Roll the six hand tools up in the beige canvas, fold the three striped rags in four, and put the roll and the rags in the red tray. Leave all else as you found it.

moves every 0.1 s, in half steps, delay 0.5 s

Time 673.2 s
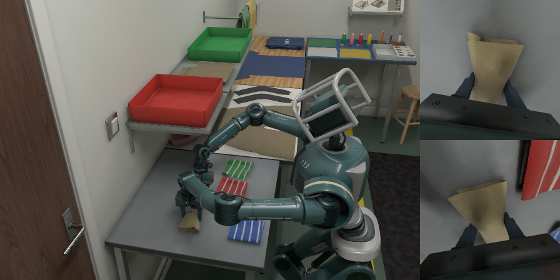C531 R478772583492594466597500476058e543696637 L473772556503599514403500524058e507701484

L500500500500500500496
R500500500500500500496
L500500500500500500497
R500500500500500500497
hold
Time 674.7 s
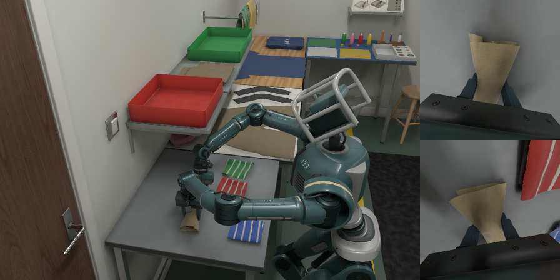C531 R478772582492594466597499476042e543696637 L473772556503599514403500523046e507701484

R498500502500502502496
hold
R496502502
hold
R496504502502502500506
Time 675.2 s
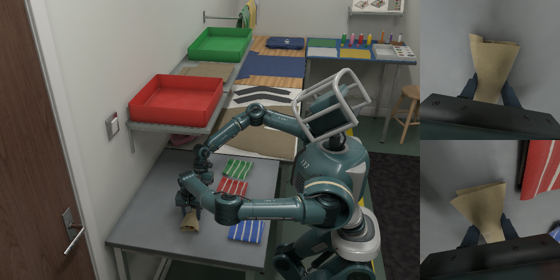C531 R478772582493594466597499477041e543696637 L473772555503599514403500523046e507701484

hold
hold
hold
hold
hold
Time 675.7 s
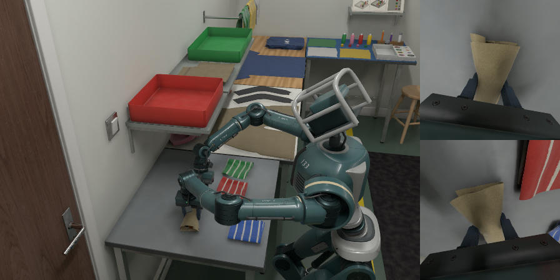C531 R478771582493594466597499477040e543696638 L473772555503599514403500523045e507701484

R496502500 L502502500
R496500500 L502500500
R496498500500504502500 L502496500500502498506
R498494498 L502492498
R498494498 L502492498500502498506
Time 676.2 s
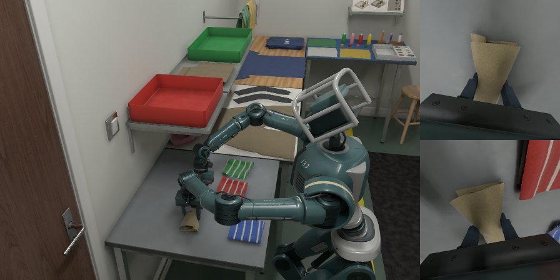C531 R478771582493594466597499478040e543696637 L473772555503599514403500523045e507701484

R498492498502502502500 L504490496500502500506
R500490496502502502506 L504488496498502500506
R500488496 L504488496498500498506
R502490496500500500506 L502490496
R505490495 L503490494500500500506
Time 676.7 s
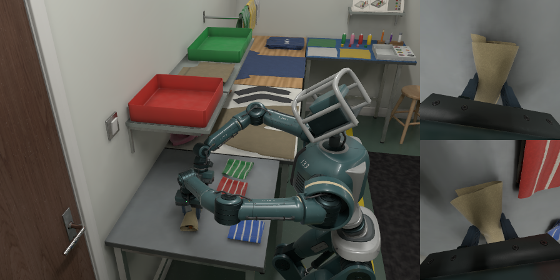C531 R478770582492594466597499477040e543695638 L473771555503599514403500523042e507701484

R505490495500500500506 L503488494
R503490494 L501486494
R503490494500500500496 L503488494
R505490495 L503488494
R505490495500500500496 L503490494
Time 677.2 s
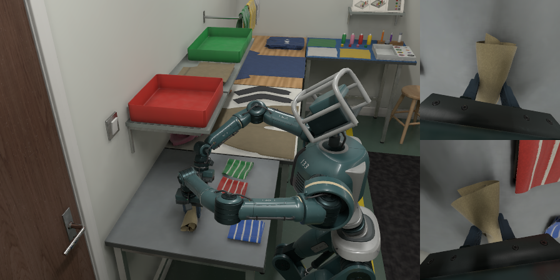C531 R478767581491594467597501476033e544693638 L474768554504599513403501524039e507699483

R502492496 L502490496
R500494496500500500496 L502492496
R500496498 L502494498
hold
R500498500
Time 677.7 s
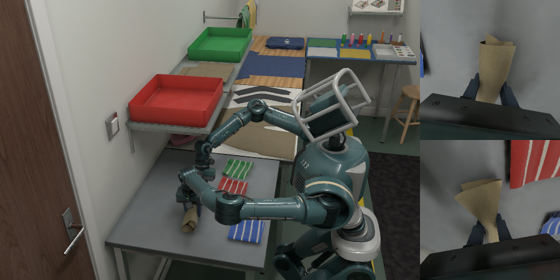C531 R480765580491594467597501476022e544691638 L474765552504599513403501524039e508697480

R500498500500502500496
hold
R498500500
hold
hold
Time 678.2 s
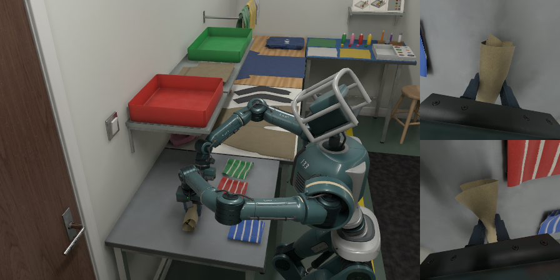C531 R480763579491594467597500476021e544690637 L475764552504599513403501523039e508697480

hold
hold
hold
hold
hold
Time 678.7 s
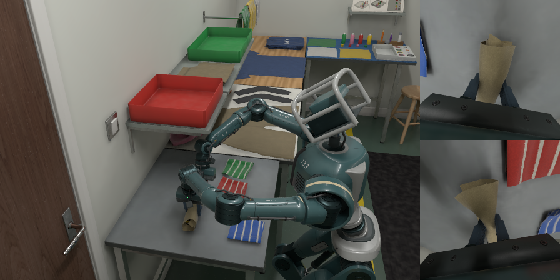C531 R480763579491594467597500476021e544690637 L475764552504599513403501523039e508697480

hold
hold
hold
hold
hold
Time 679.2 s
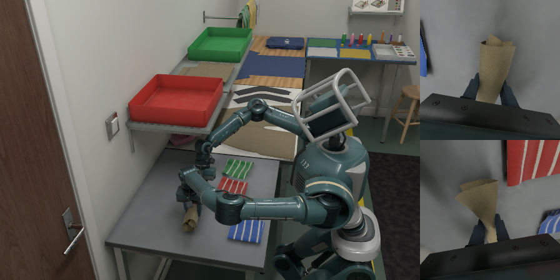C531 R480763579491594467597500476021e544690637 L475764552504599513403501523039e508697480

hold
hold
hold
hold
hold
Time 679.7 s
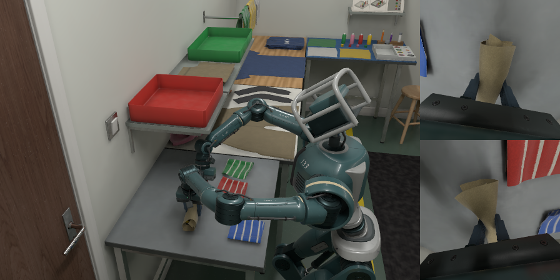C531 R480763579491594467597500476021e544690637 L475764552504599513403501523039e508697480

hold
hold
hold
hold
hold
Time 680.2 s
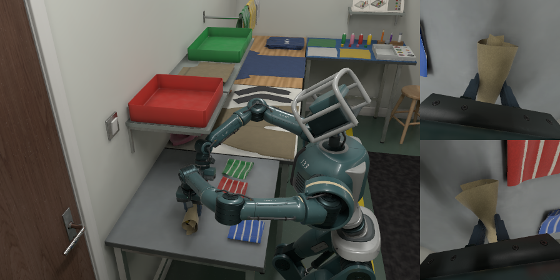C531 R480763579491594467597500475021e544690637 L475764552504599513403501524039e508697480

hold
hold
hold
hold
hold
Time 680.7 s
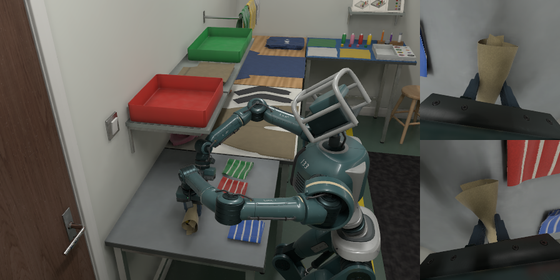C531 R480763579491594467597500475021e544690637 L475764552504599513403501524039e508697480

hold
hold
hold
hold
hold
hold
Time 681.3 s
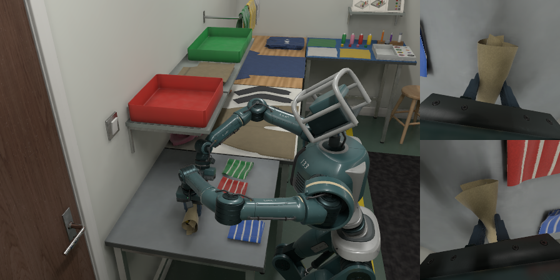C531 R480763579491594467597500475021e544690637 L475764552504599513403501524039e508697480

hold
hold
hold
hold
hold
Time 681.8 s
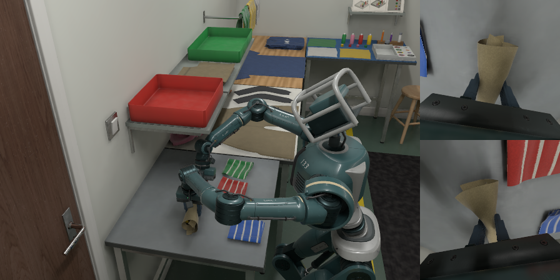C531 R480763579491594467597500475021e544690637 L475764552504599513403501524039e508697480

hold
hold
hold
hold
hold
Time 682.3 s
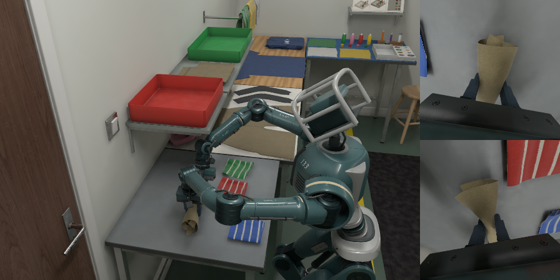C531 R480763579491594467597500475021e544690637 L475764552504599513403501524039e508697480

hold
hold
hold
hold
hold
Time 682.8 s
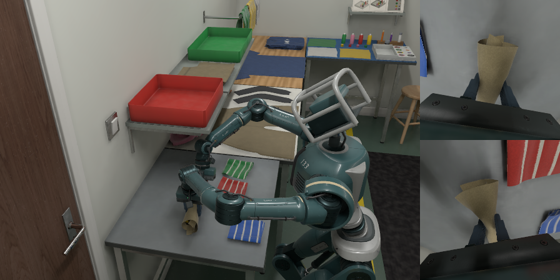C531 R480763579491594467597500475021e544690637 L475764552504599513403501524039e508697480

hold
hold
hold
hold
hold
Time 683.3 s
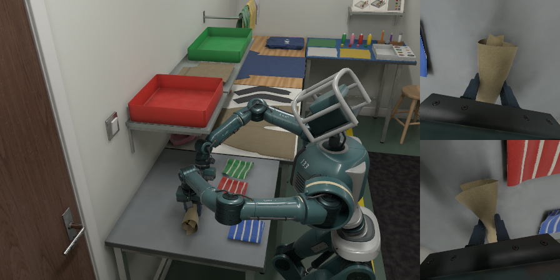C531 R480763579491594467597500475021e544690637 L475764552504599513403501524039e508697480

hold
hold
hold
hold
hold
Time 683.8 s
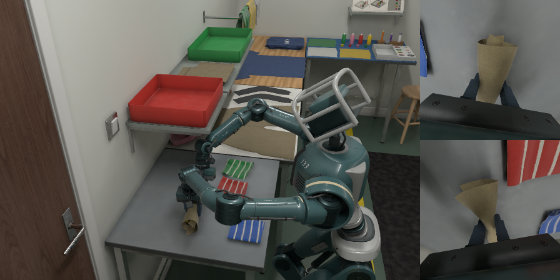C531 R480763579491594467597500475021e544690637 L475764552504599513403501524039e508697480

hold
hold
hold
hold
hold
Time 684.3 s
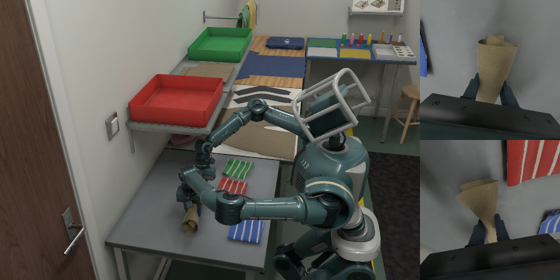C531 R480763579491594467597500476021e544690637 L475764552504599513403501524039e508697480

hold
hold
hold
hold
hold
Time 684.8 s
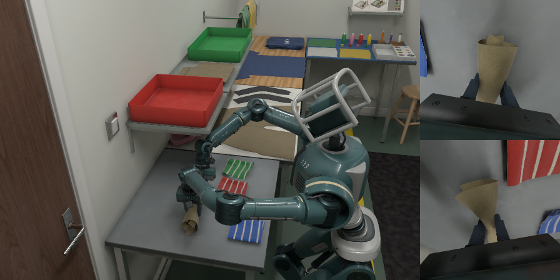C531 R480763579491594467597500476021e544690637 L475764552504599513403501524039e508697480

hold
hold
hold
hold
hold
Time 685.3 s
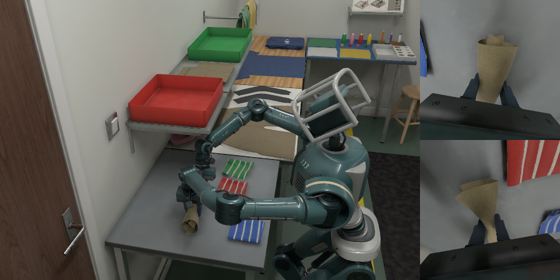C531 R480763579491594467597500476021e544690637 L475764552504599513403501524039e508697480

hold
hold
hold
hold
hold
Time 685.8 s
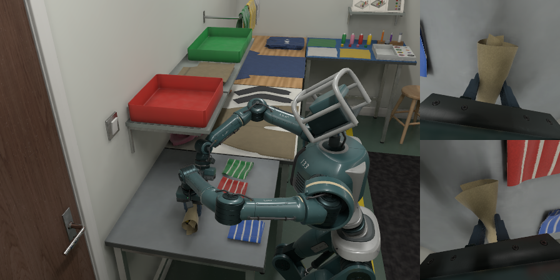C531 R480763579491594467597500476021e544690637 L475764552504599513403501524039e508697480

hold
hold
L500500498500500500496
hold
L500500500500500500496
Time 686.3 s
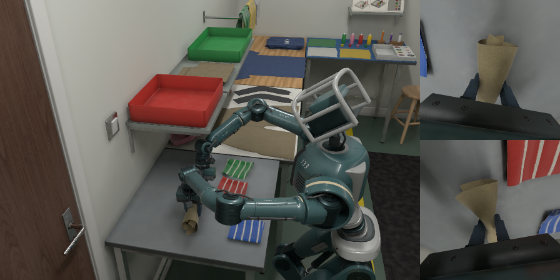C531 R480763579491594467597500476021e544690637 L475764552504599513403501524039e508697480

hold
L500500500500500500496
hold
L500500500500500500496
hold
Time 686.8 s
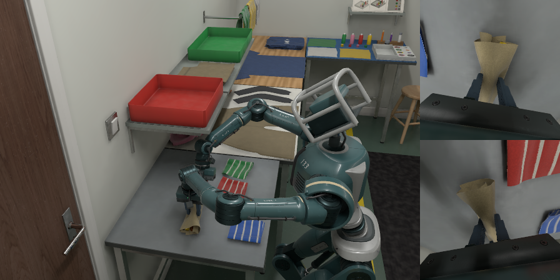C531 R480763579491594467597500475020e544690637 L475764552504599513403501524031e508697479

L500500500500500500496
hold
hold
R504498496 L502498496
R507496491 L507496491
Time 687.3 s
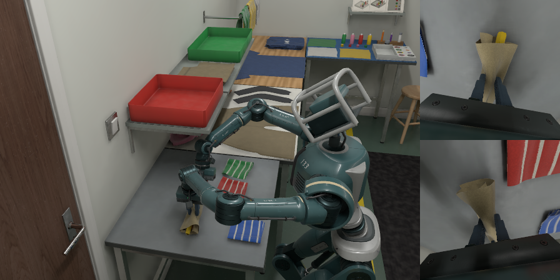C531 R480763579491594467597500475020e544690637 L475764552504599513403501524021e508697479

R510494485500498500500 L510494483
R514494480 L512494479
R517492476 L515494476
R517490474 L515492474502500500500
R517490474 L515492472
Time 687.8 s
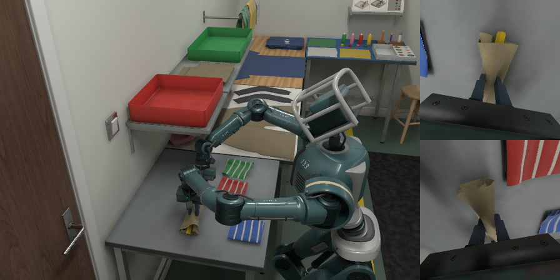C531 R480763579491594467597500475020e544690637 L475764552504599513403501524020e508697479

R519490474498498500500 L517492474
R521490474 L519490476
R521488476 L521490476
R522486480 L523488478500498502500
R524486483 L524486481
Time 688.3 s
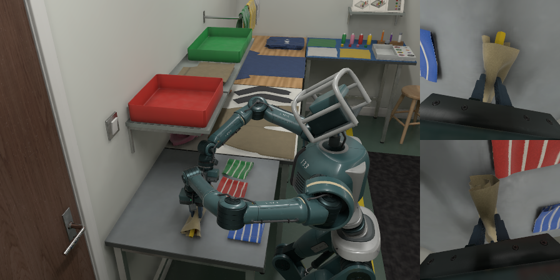C531 R484761573491594467597500476020e544687636 L479762546504599514403500524020e509695472

R526484485 L524486483
R526484485 L524486483
R526486485 L524486483
R524484485 L524486483
R524484485 L524484485
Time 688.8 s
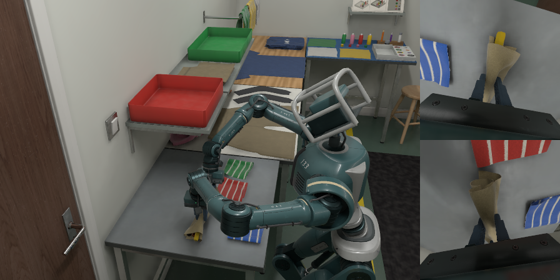C531 R489759566492594466597500477020e544684635 L484759539503599514403499523020e512693463

R526482487 L526482485
R523478491 L523480489
R521476492 L519476492
R519474494 L517474494
R519472496 L519472494
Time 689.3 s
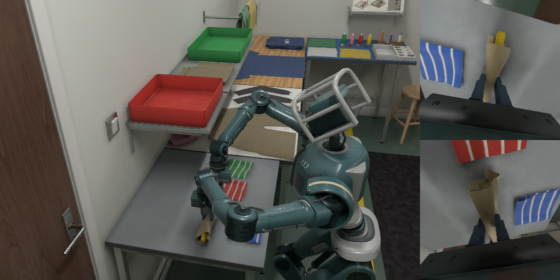C531 R496755562492594466597500477020e546679635 L491755534502599515403499523020e515691457

R518472498 L519472496
R519474496 L519474496
R517474496 L517474496e509482495
R516478498 L515478496
R512482499 L513482495
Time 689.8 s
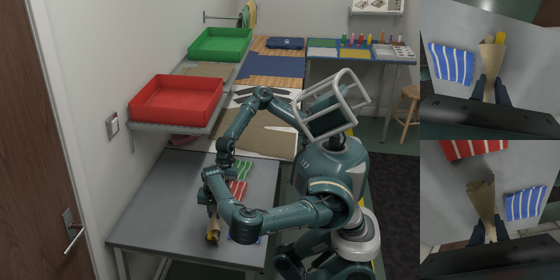C531 R502749559492594466597500477020e549674635 L497750532502599514403499523020e518689452

R508486499 L508488497
L504494498
R502498500
hold
hold
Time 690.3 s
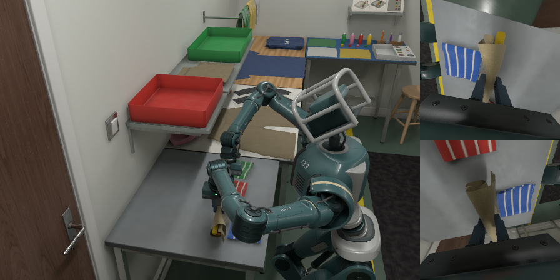C531 R507742558492594466597500477020e552670636 L501743530502599514403499523020e521685450

hold
hold
hold
hold
hold
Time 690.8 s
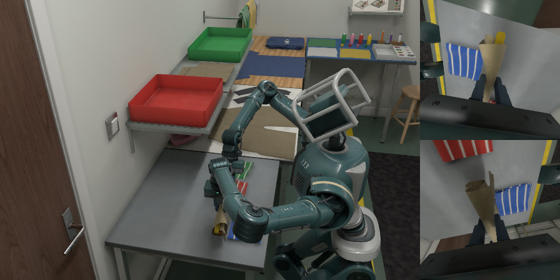C531 R508740557492594466597500477020e552669636 L503741530503599514403499523020e521685450

hold
R498496502 L496492502
R494492501502500498500 L494484501498502498500
R494484501 L494476501
R496474502 L496470502
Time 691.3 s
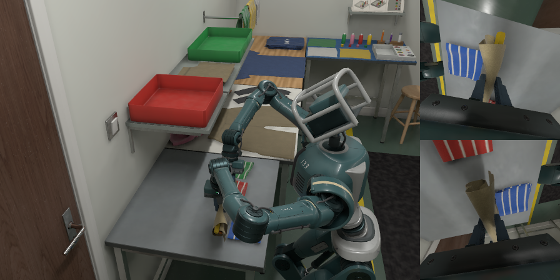C531 R508740557492594466597500477020e552669636 L503741530503599514403499523020e521685450

R496464502 L498462502
R498460502 L498456502
R498458500 L498456502
R498458500 L498458502
R498456500 L498456502
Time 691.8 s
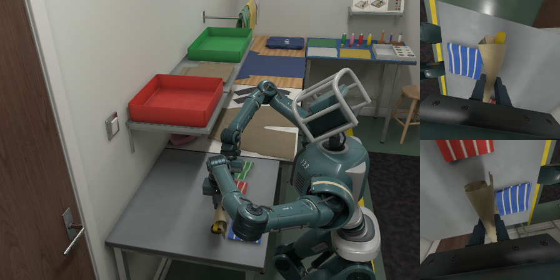C531 R507739557493594467597500477020e552668635 L502738530504599514403500524020e521683451

R498458500 L498456500
R498458500 L498456500
R498458500 L498456502
R498458500 L498458502
R498458500 L498456500
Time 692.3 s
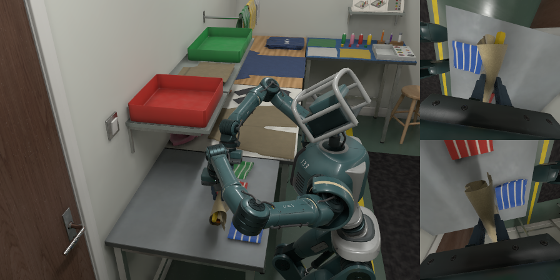C531 R506728558493594467597500477020e554665635 L501727531504599514403500524020e522679452

R498458500 L498456500
R498458500 L498456500
R498458500 L498456502
R498458500 L498458502e507476511
R498458502 L500458500
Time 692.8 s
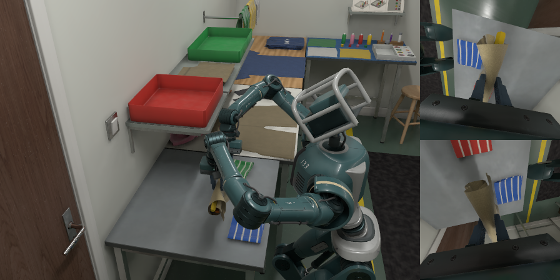C531 R506716558493594467597500477020e556662635 L500715531504599513403500524020e522675454

R498456502 L500456500
R498458500 L498456502
R496458500 L498458502
R498462500 L498460500e511476513
R498466500 L498466500e517470512
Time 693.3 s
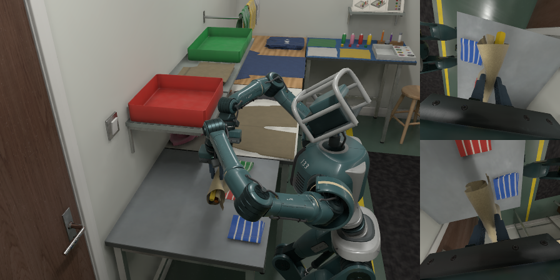C531 R505705558493594467597500477020e558658633 L500703531504599513403500524020e524670457

R498474500500502502500 L500472500e511478509
R500480500 L500480502e505488507
R500490500500500500500 L498490502
hold
hold
